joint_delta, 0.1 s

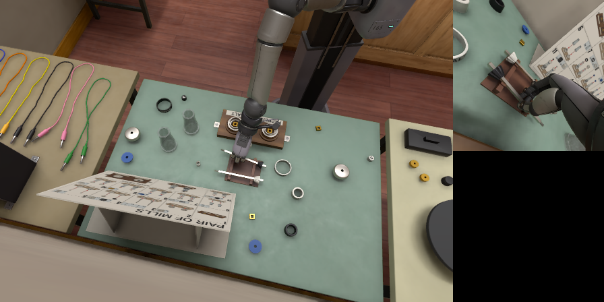R joints 136 52 -23 94 0 12 -30, 425 -506 32, -3 -5 -100, 87 -49 0, 4, tips 13 29 105, 20 46 105, 5 46 106, -8 34 56. Torso joints 807. Base. Camera 777 -620 897, -40 7 -91, 14 99 2

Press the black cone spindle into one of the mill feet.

R500500500500500500500496t502519493i498491497m500494496r500500497
